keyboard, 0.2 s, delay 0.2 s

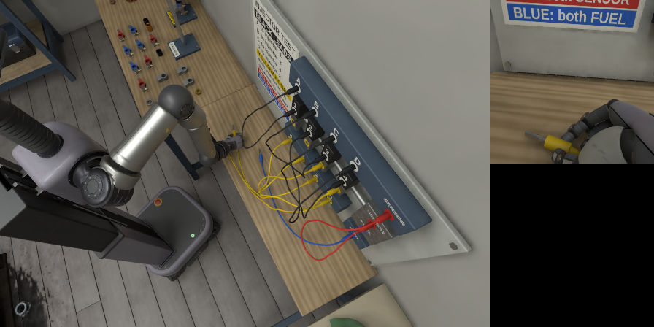R -128 1011 544, -11 72 69, 99 2 14, 0, tips 15 30 103, 15 51 104, 6 36 59, -8 34 53. Base. Camera 1819, -8 92 38, 100 8 0

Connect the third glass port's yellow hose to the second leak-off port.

> r7 x1 middle 0 0 -1 ring 0 0 -1
